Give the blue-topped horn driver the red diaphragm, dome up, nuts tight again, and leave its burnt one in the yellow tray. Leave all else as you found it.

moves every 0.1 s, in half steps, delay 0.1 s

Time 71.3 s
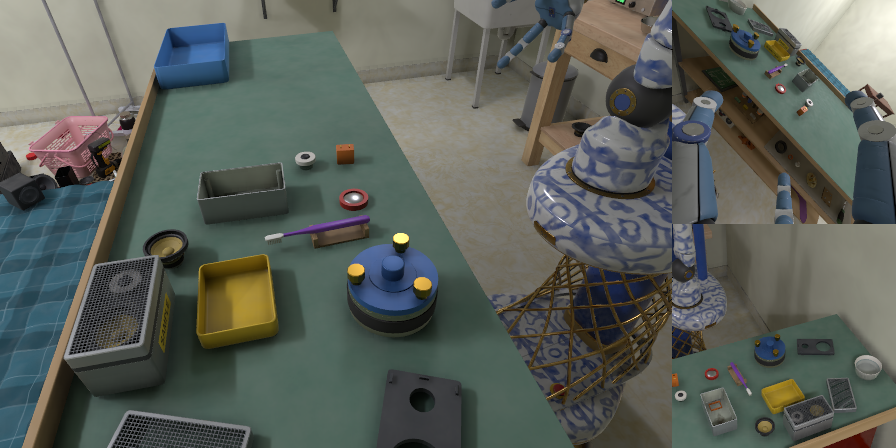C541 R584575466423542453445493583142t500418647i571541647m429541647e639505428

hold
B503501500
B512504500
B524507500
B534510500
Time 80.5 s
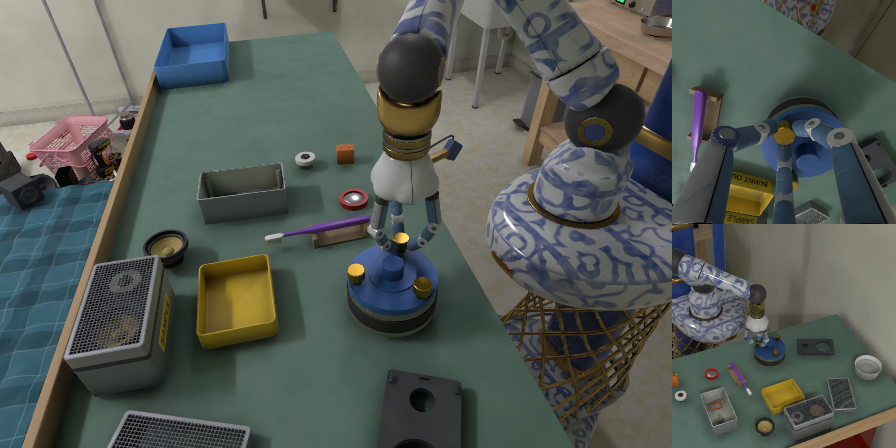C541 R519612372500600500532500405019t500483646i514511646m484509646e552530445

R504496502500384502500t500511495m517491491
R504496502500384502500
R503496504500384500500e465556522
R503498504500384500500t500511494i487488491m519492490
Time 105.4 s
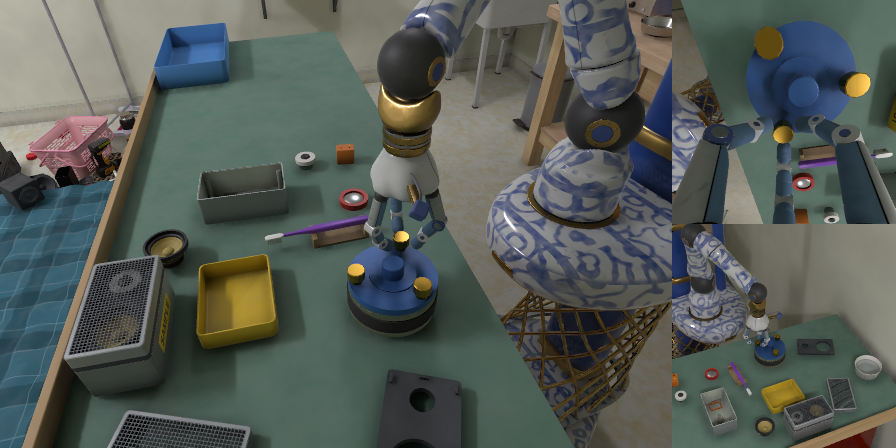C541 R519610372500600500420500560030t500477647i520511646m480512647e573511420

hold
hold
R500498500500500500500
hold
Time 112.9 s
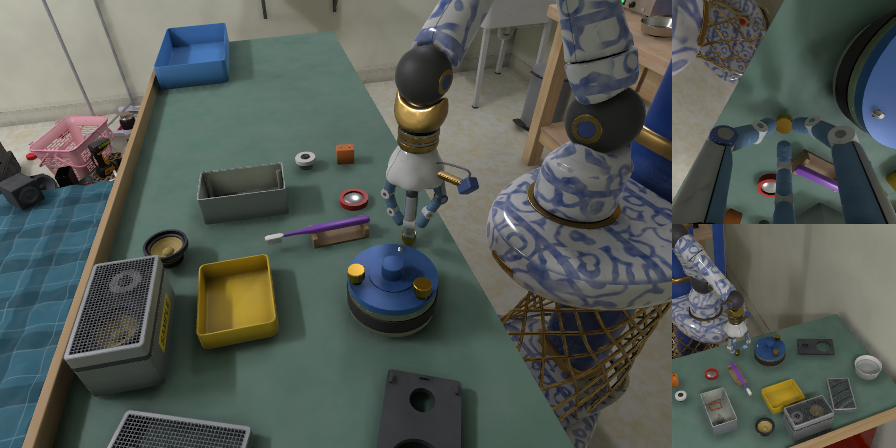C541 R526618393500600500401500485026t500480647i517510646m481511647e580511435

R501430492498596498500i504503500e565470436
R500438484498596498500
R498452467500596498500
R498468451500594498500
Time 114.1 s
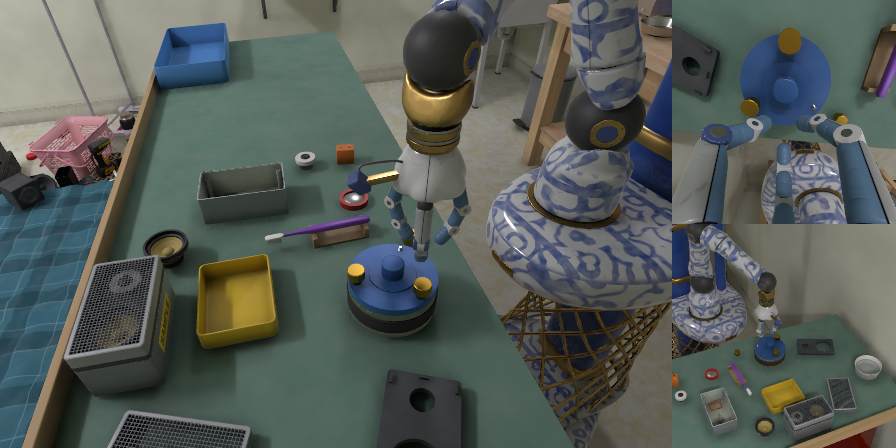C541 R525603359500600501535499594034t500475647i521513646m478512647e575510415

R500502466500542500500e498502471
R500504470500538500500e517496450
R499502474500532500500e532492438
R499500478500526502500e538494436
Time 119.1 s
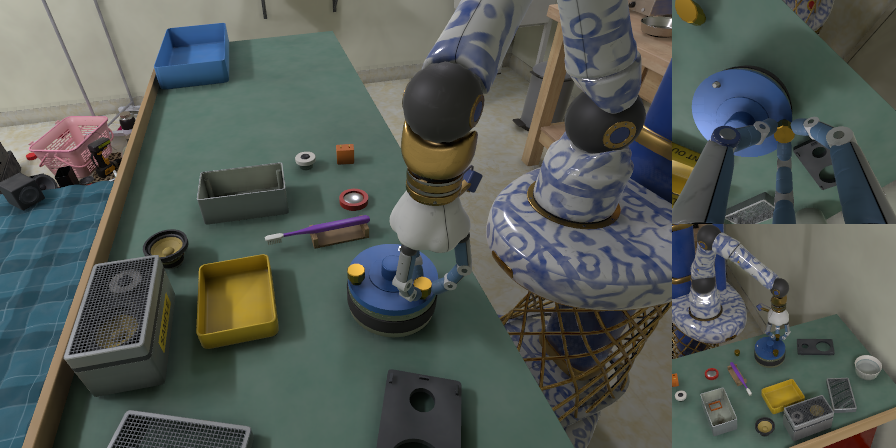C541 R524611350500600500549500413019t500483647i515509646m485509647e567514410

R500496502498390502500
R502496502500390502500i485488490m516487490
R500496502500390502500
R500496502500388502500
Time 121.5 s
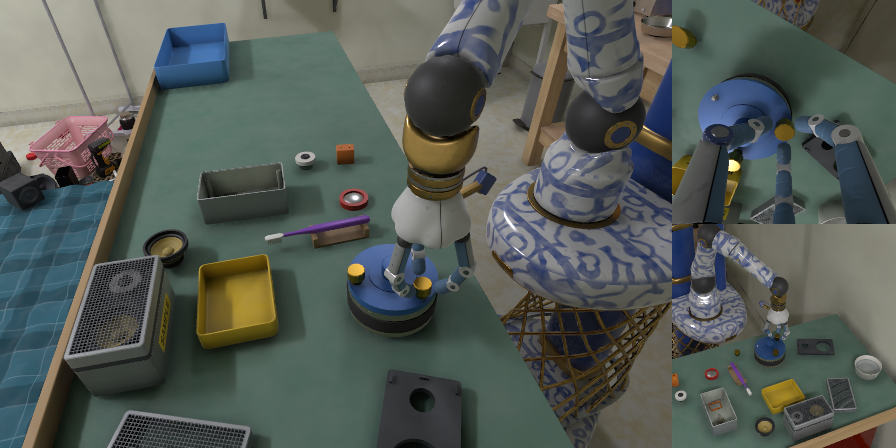C541 R524609350500600500488500401031t500477647i520512647m479512647e571512406

R500500500502614498500
R500500500502616498500
R500500500500616500500
R502498500500614500500
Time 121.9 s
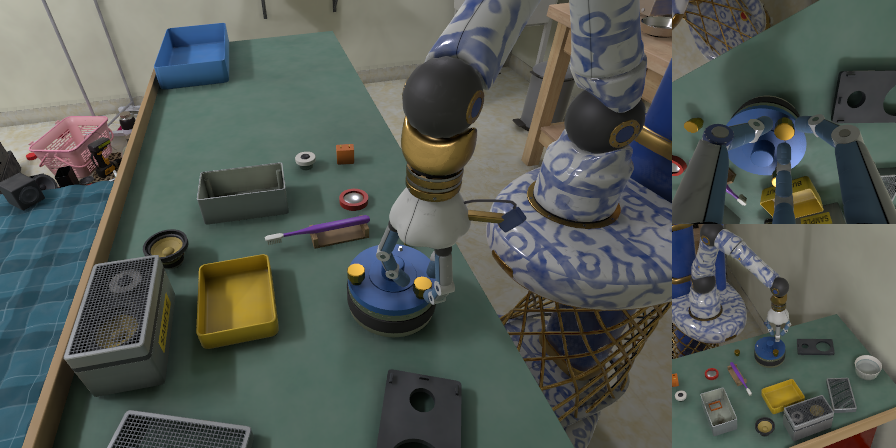C541 R523609350500600500417500444031t500477647i520512647m479512647e574512403

R500498500500614498500
R500500500500614498500
R500500502502614500500
R500500500502616500500
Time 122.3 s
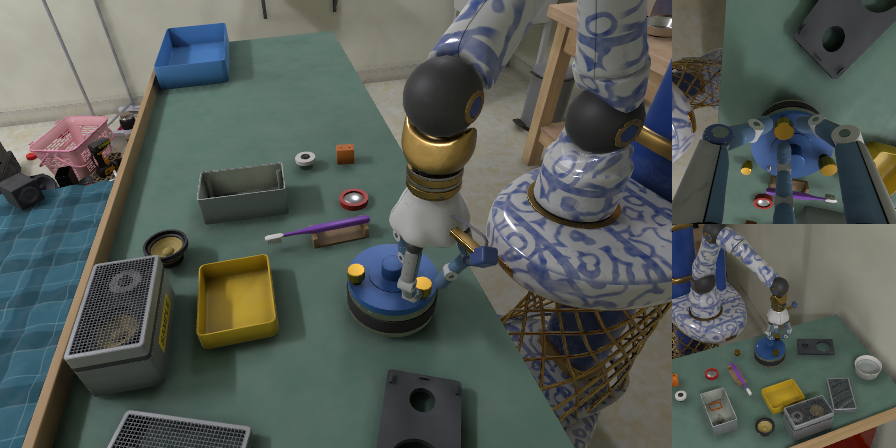C541 R524609350500600500403500525031t500477647i520512647m479512647e576511400

R500500500500616498500e502500496
R500500500500614498500
R500500502500614500500
R502500498500614500500
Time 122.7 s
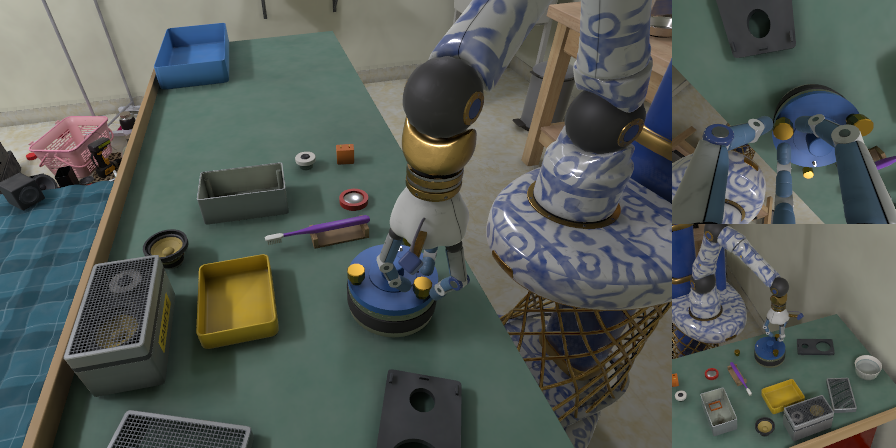C541 R523609350500600500455500589031t500477647i520512647m479512647e577511399

R500502500500614500500
R500504500500616498500
R500504500502608498500
R500504500502568500500
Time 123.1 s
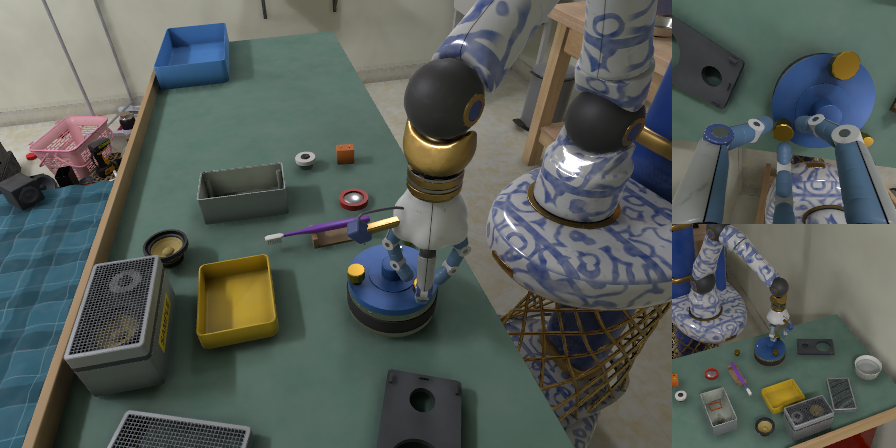C541 R524610350500600500538500593031t500477647i520512647m479512647e578511397

hold
R500500500500504500500
hold
Rt500503500i498499500m503498500
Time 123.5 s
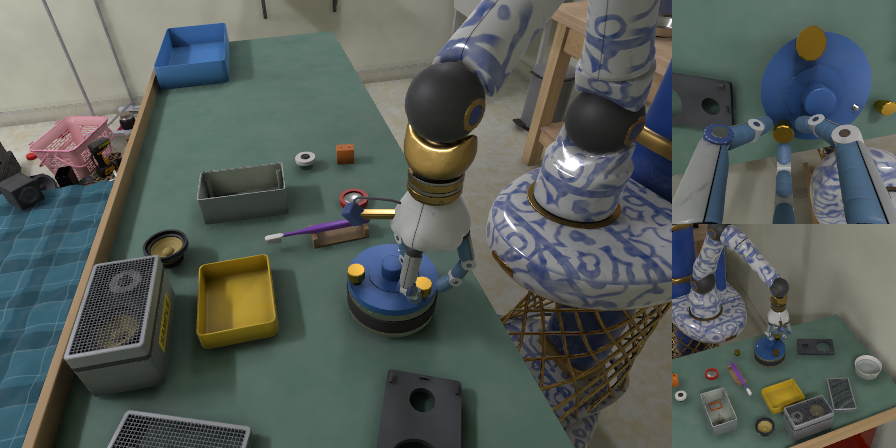C541 R524610350500600500556500583031t500477647i520512647m479512647e578511396

R500498502500498500500t500505500i496498500m505497500
Rt500505500
R500500500500498500500t500505500i496497500m505497500
R500500500500496500500t500500499i496497500m501500500
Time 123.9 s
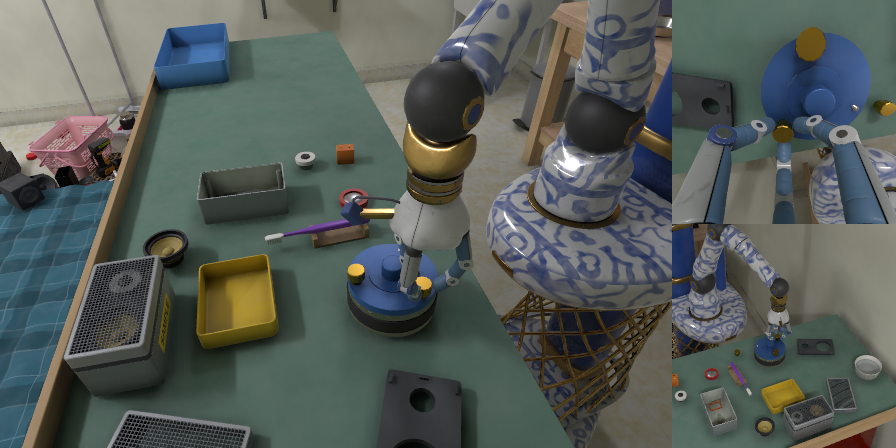C541 R524610350500600500555500583024t500480647i517510647m483510647e579511396

R500500500500494500500t500499499i496497500
R500500500500486500500t500506497i494497497m507496496
R500500500500448500500t500512496i490494494m513492493
R500500500498408502500i490494493m513492493
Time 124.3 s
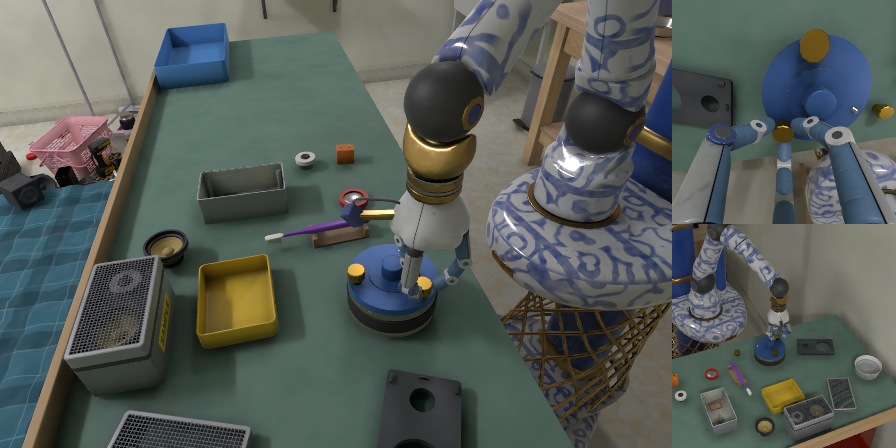C541 R523610350500600500546500589021t500481646i515509647m484509647e578511396

R502498500498388502500t500511496i489492494m513492494
R502498500500384500500t500512495i488491493m515491492
R500498500500384500500t500513494i486490492m516491492
R500498500500384502500t500514494i485489491m516490491
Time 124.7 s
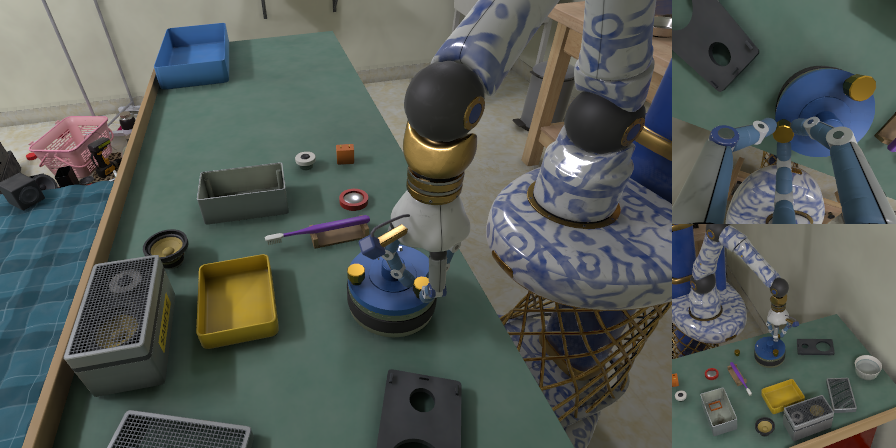C541 R524610350500600500467500594020t500482647i515509646m485509646e577511398

R502498502500384502500e490500517
R502498502500384500500
R500498502500384500500
R500498502498384500500
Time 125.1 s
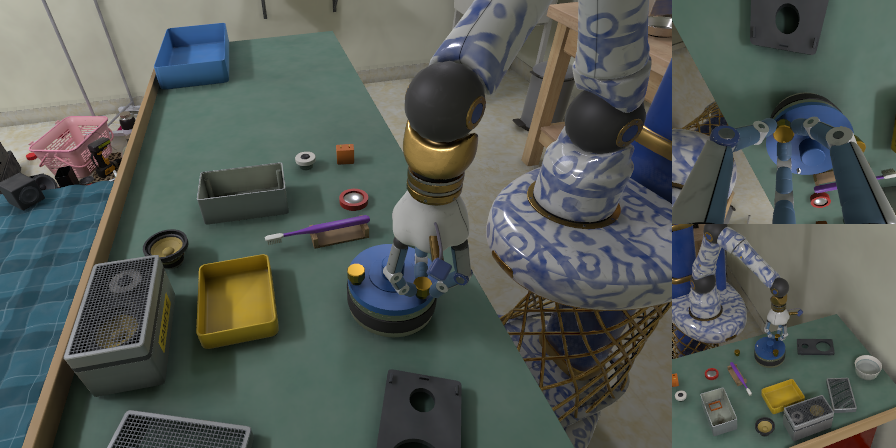C541 R523610350500600500407500536019t500482647i515509646m485509646e574512401

R502496502498382502500
R502496502500384502500
R502496502500384502500
R500496502500384500500
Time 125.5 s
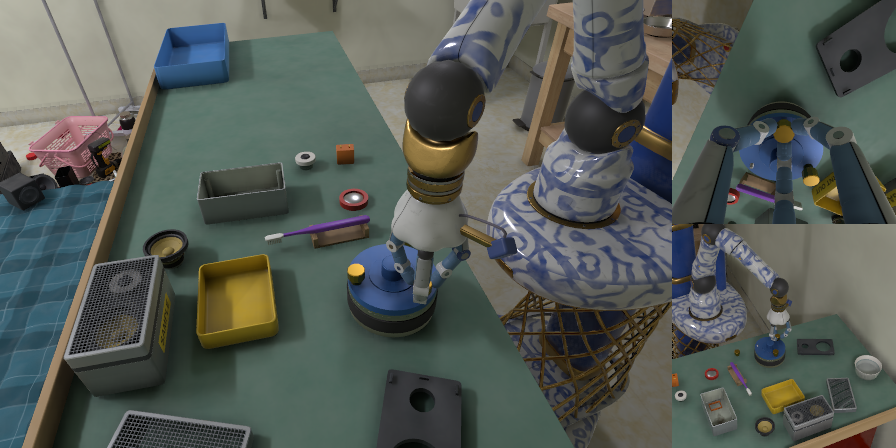C541 R524610350500600500412500453019t500482647i515510647m485509646e573512403

R500496502500384500500
R500496502500384502500i485488490
R500496502498384502500
R500496502498384502500e483506522
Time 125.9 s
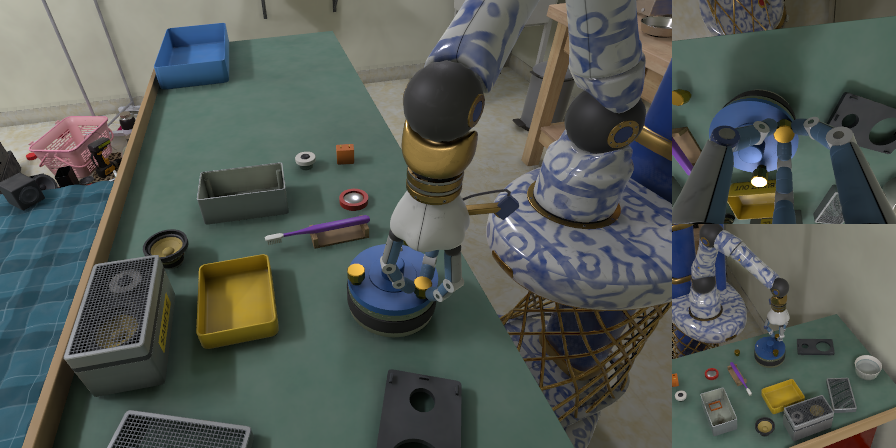C541 R524610350500600500479500402019t500483647i515510647m485509647e570513406

R500496502500384502500
R500496502500384502500
R500494502500384502500
R500494502498384500500
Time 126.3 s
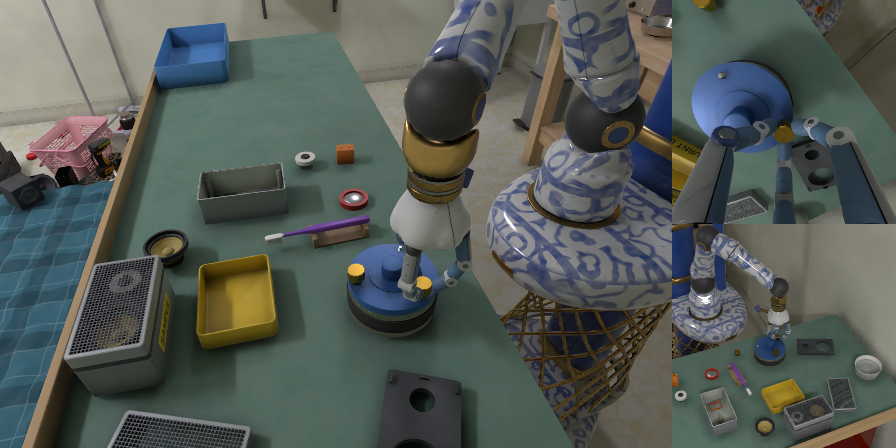C541 R524610350500600500560500420019t500483647i515509646m485509647e566514410

R500494502498384500500
R500494502498384502500
R500494502500384502500e470518530
R500494502500392502500
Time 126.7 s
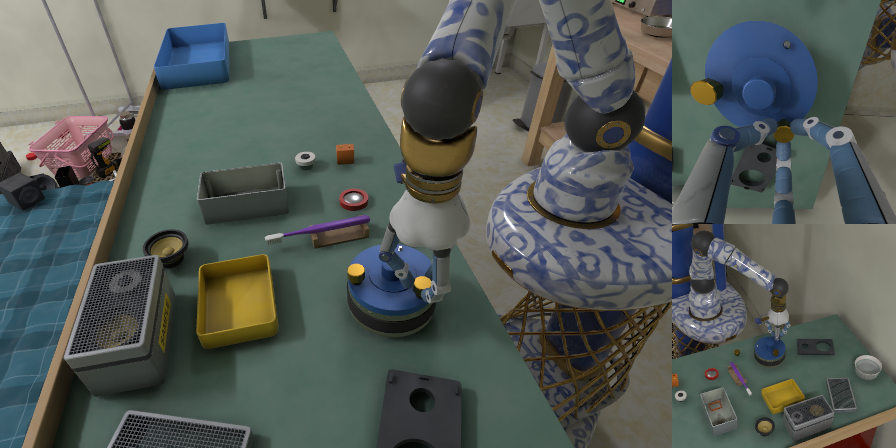C541 R524610350500600500600500494019t500482647i514509646m484508647e560518416

R500494500498432502500
hold
R502494500500496500500
hold
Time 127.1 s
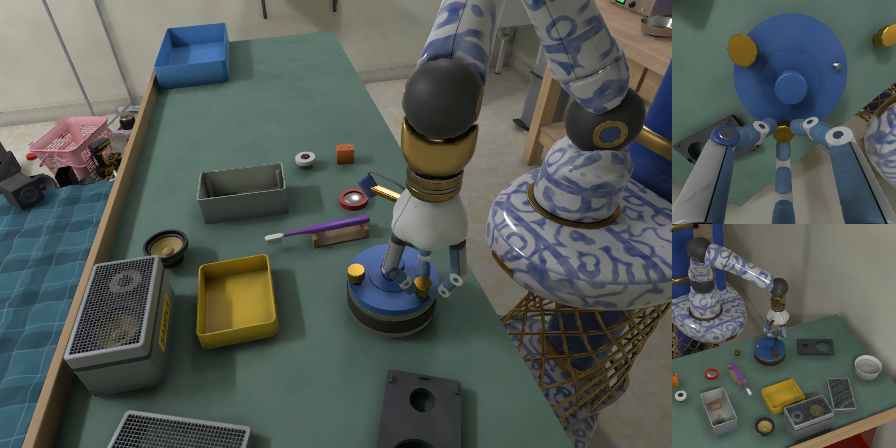C541 R524610350500600500594500535019t500482647i514508646m484508647e557519418

Rm518491490
R502498500
hold
hold
R500498500
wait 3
Ri487489492
Rt500513494i487490492m517492490
Rt500506497i494495497m509496496
R500496500500502500500t500499500i499500500m499500500
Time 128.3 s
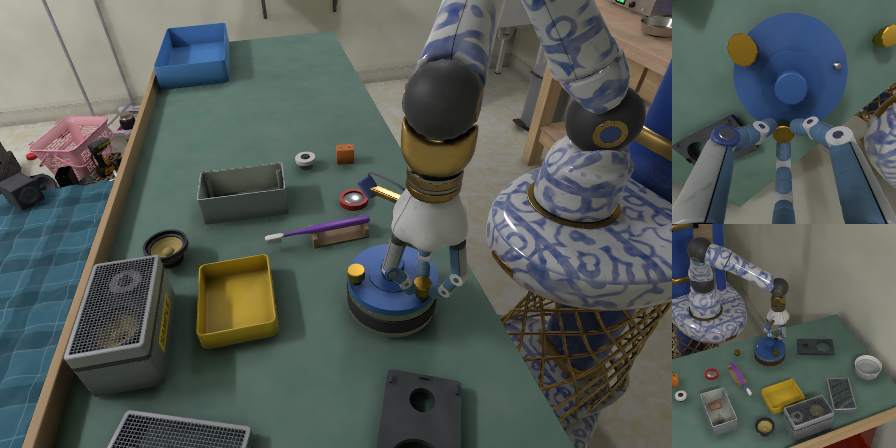C541 R524610350500600500594500535019t500482647i514508646m484509647e557520418

R500494500500510500500i501501500
R500494500500518500500t500499500i501501500m499501500
R500494500500546500500t500498499i501501499m498501499
R500498500500584498500t500497499i502501499m497501499
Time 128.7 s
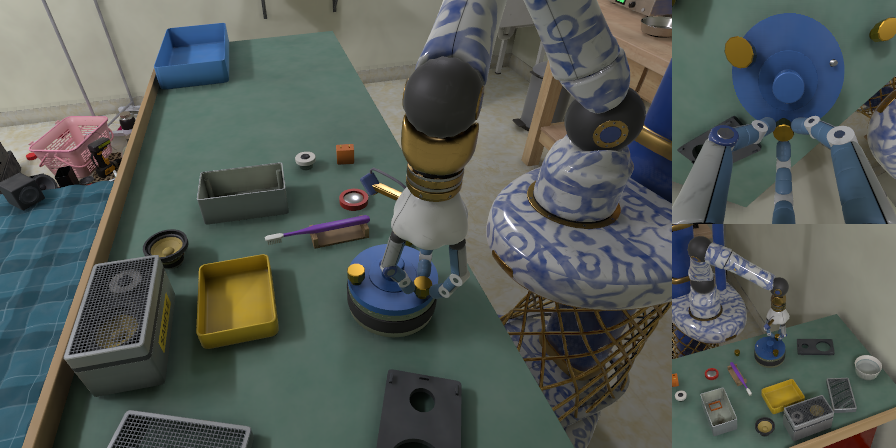C541 R524610350500600500597500524024t500480647i517510647m482510647e559518417

R502500500500606498500t500496500i504502500m496502500
R500500500502614498500t500498500m498502500
R500498500502614498500i502501501
R500498500500614498500
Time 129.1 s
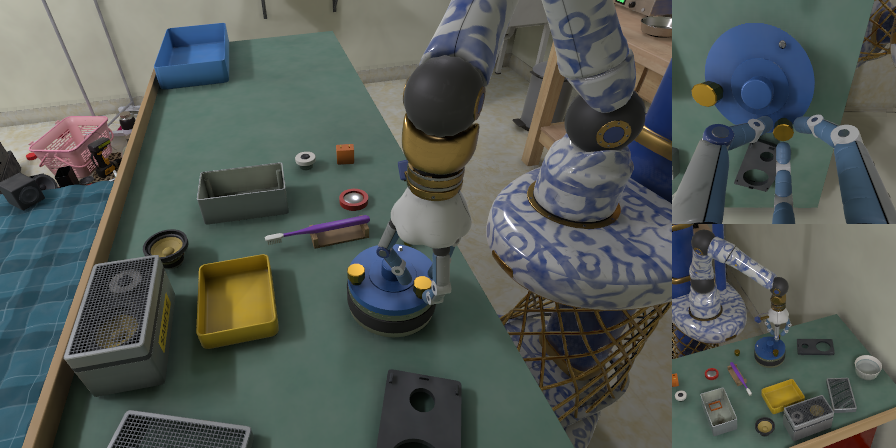C541 R524609350500600500586500449031t500477647i520511646m479512647e565515411

R500500502500614498500
R500500500502616498500
R500500500502614498500
R500500500500614500500e512496487
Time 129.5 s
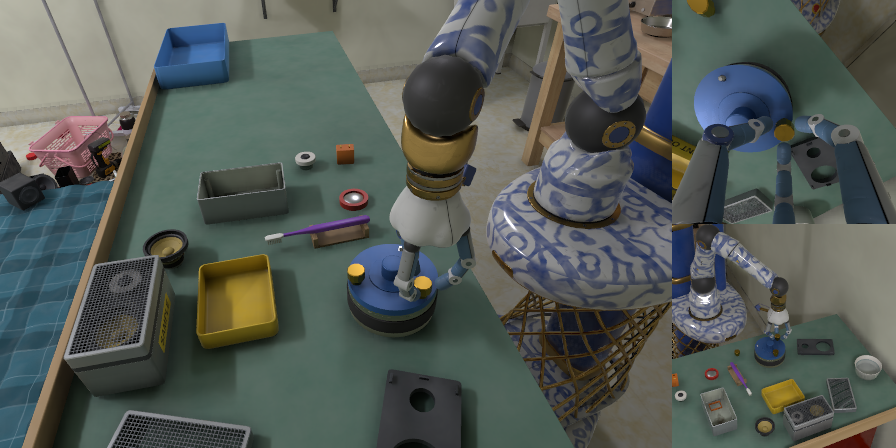C541 R524609350500600500518500402031t500477646i520511647m479512647e570513407

R500500502500614500500
R500500500500614498500
R500500498500614498500
R500500500500616498500
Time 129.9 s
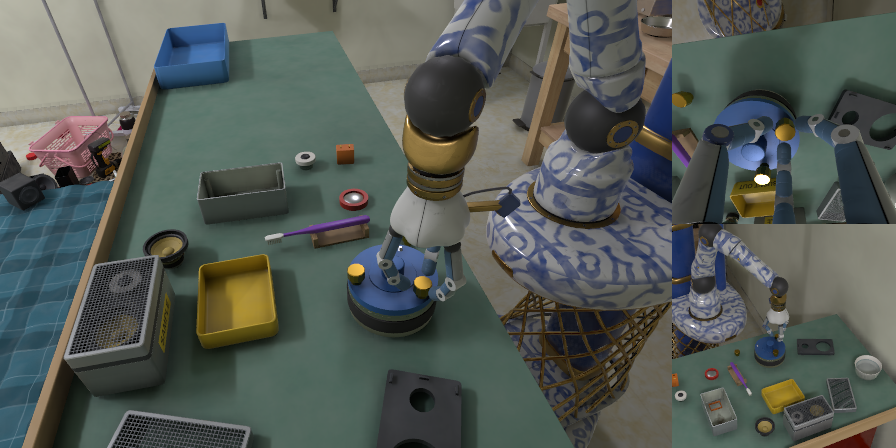C541 R524609350500600500438500422031t500477646i520511647m479512647e573512404

R500500502502614498500
R500498500502614498500
R500498500500616500500
R500500500500616500500
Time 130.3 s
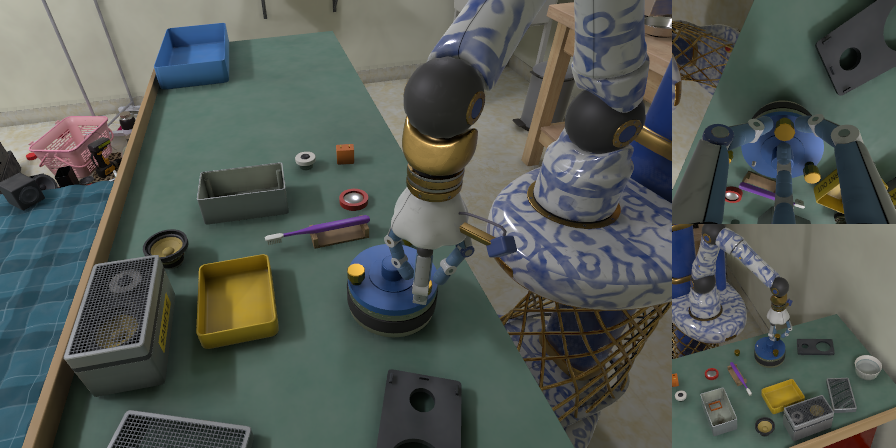C541 R524609350500600500400500496031t500477646i520511647m479512647e575511401

R500500500500614498500
R500500500500614498500
R500500502502614500500
R502500500502614500500e504500497
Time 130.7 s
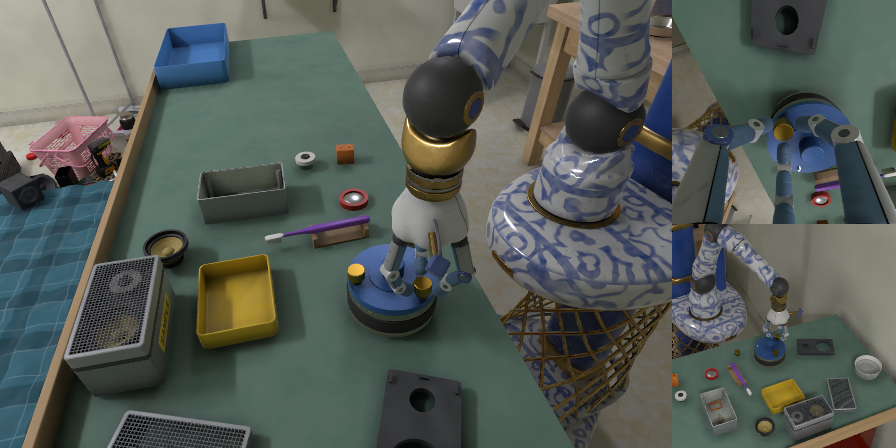C541 R524609350500600500431500572031t500477646i520511647m479512647e577511399

R500500500500614500500
R500502502500616498500
R500502500500616498500
R500504498500614500500
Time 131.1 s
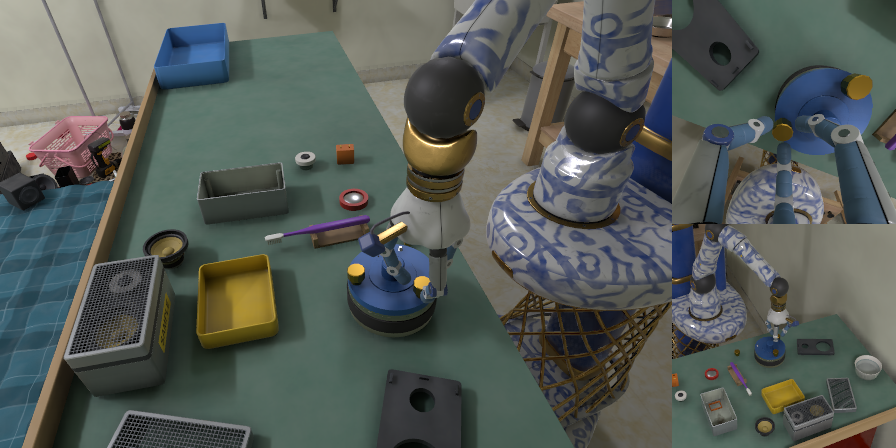C541 R524610350501600500509500600031t500477646i520511647m479512647e578511398

R500502500500584500500
R500500500500540500500
hold
R500500500
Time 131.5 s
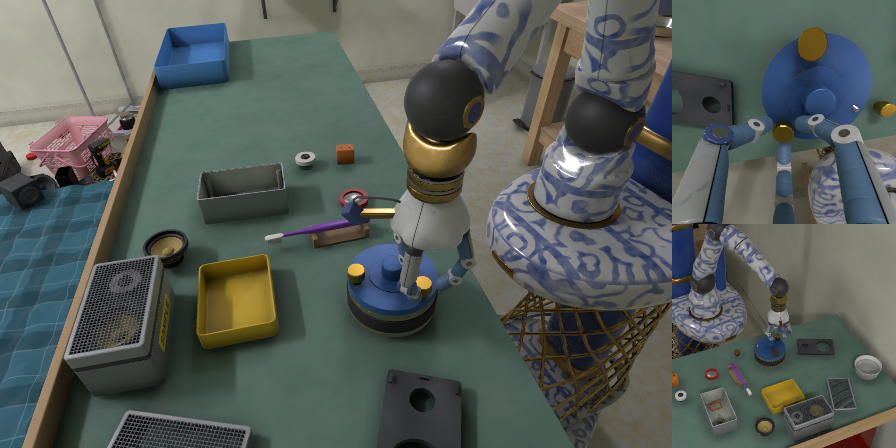C541 R524610350500600500555500583031t500477646i520511647m479512647e579511397

Ri499500500m501499500
Rt500505500i495497500m505497500
hold
R500500500500498500500i495497500m505497500
Rt500500501i495497500m505497500
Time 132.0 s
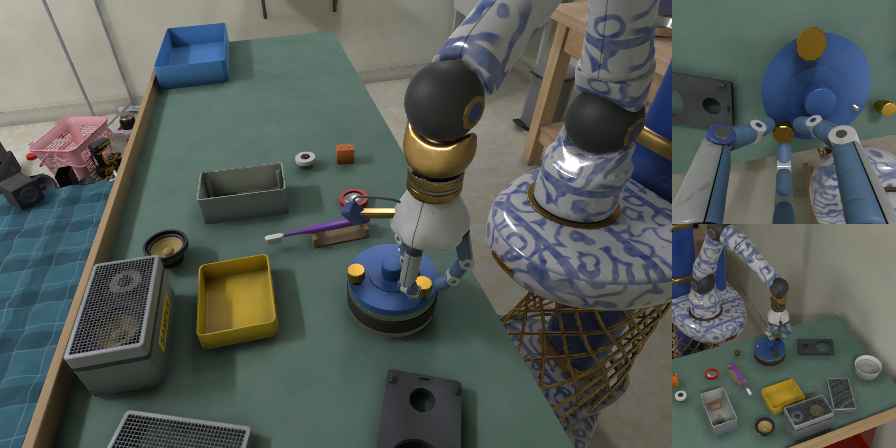C541 R524610350500600500555500584023t500480647i516509647m483510647e579511397

R500500500500496500500t500502500i497499499m502499499
R500500500500494500500t500507497i492495495m508495495
R500500500500464500500t500512494i486492491m514492491
R500500500500420500500t500514493i484490490m517491490
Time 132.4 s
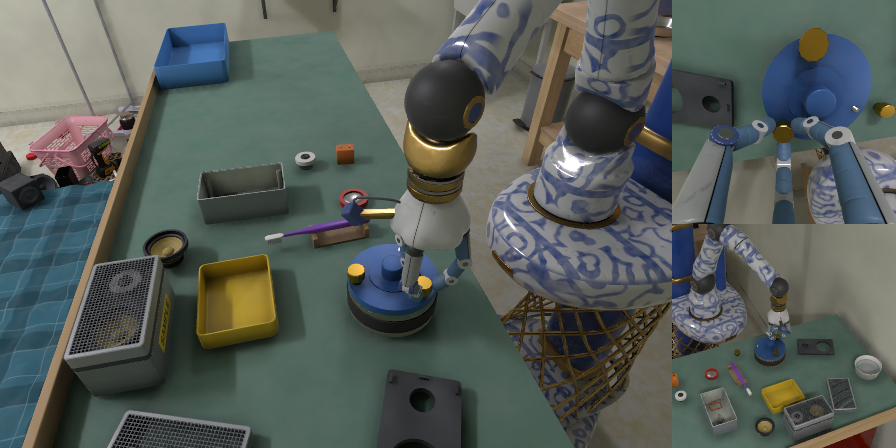C541 R524610350500600500550500587020t500481647i515509647m484509647e578511397

R500498500500394502500t500513494
R500496500500386502500
R500496500500384500500
R500496500500384500500
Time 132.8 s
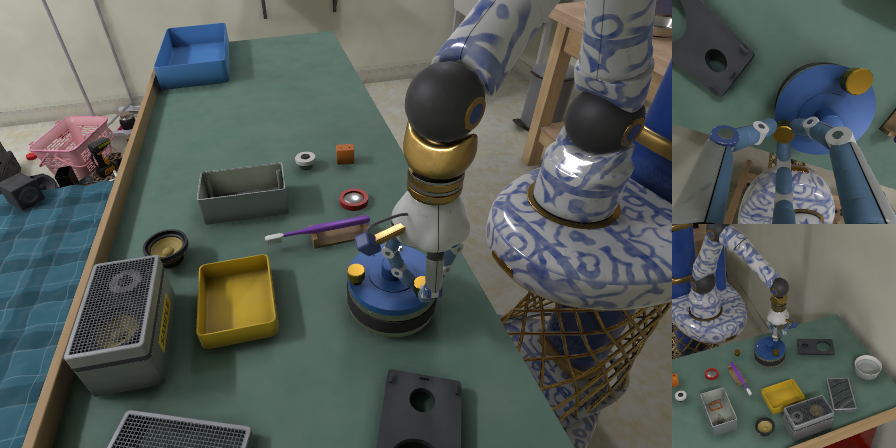C541 R524610350500600500475500597019t500482646i514509646m485509646e577511398

R502496502498384502500
R502496502498384502500
R502496502500382500500
R500496500500384500500e486502514
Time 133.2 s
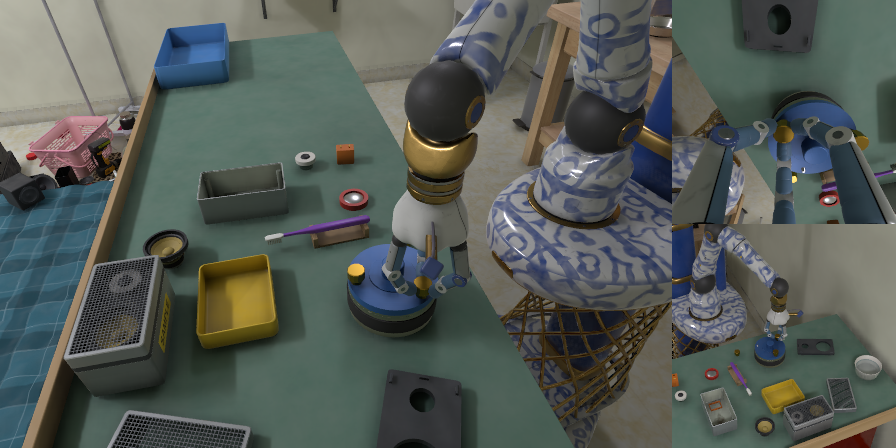C541 R524610350500600500410500544019t500482646i515509646m485509646e575511400

R500496502500384500500
R502496502498384502500
R502496502498384502500
R500496502500384502500
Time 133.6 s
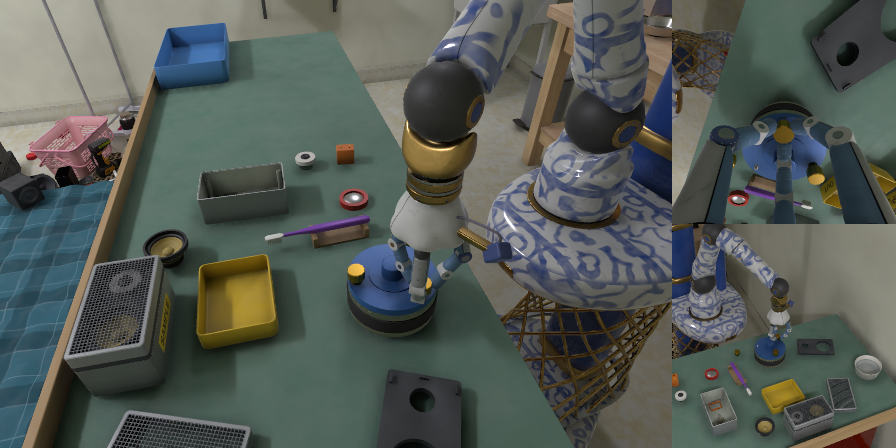C541 R524610350500600499408500461019t500483646i515509646m485509646e573512403

R500496502500382502500
R500494502500382500500
R500494502500384500500
R500494502500386502500e483504520
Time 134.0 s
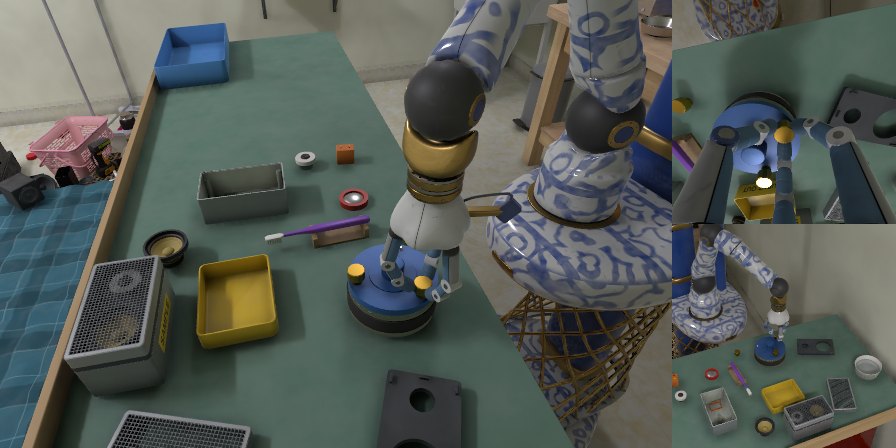C541 R524610350500600500471500404019t500483646i515509647m485509646e570513406

R502494502498384502500
R500494502498384502500
R500494502500384502500
R500494502500384502500
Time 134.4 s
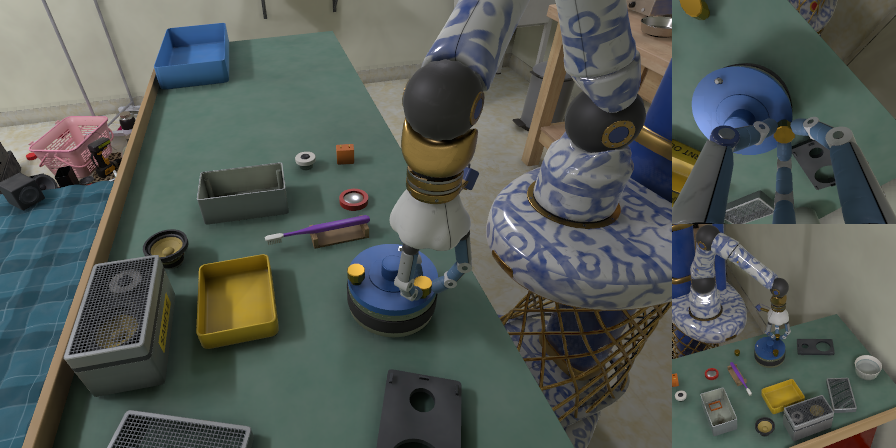C541 R524610350500600500553500415019t500483646i515509647m485509646e566514410

R500494502498384502500
R502494502498384502500i484488490
R502492502500384502500e470518530
R500492500500384502500e466522532
